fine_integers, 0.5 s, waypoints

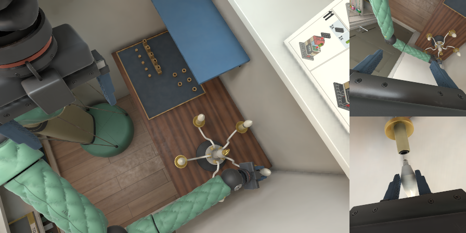R 1021 -486 293, 86 2 -50, -2 100 -1, 34. L 465 -316 932, -6 -28 -96, 83 51 -20, 110. Base. Camera 601 -400 1215, 5 24 -97, 99 -11 2
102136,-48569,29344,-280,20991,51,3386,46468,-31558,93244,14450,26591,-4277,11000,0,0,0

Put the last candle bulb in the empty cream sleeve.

101770,-48514,27325,-244,21401,125,2964,46366,-31637,93261,14449,26583,-4276,11000,0,-2,2
